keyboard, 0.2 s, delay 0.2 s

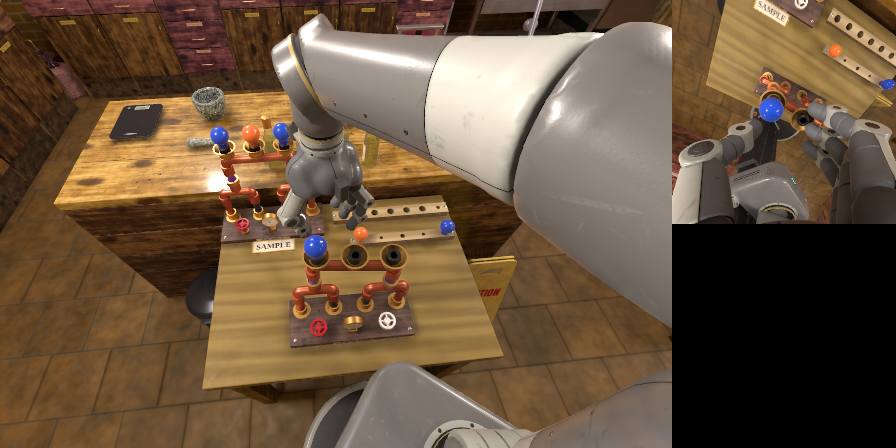R -20 457 329, 0 100 0, 87 0 49, 58, tips 0 -42 176, 30 39 178, 0 40 178, -30 39 178. Base. Head 32 55. Camera 922, 0 82 57, 100 0 0

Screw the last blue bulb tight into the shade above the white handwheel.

> d35 f22 w22 q12 x1
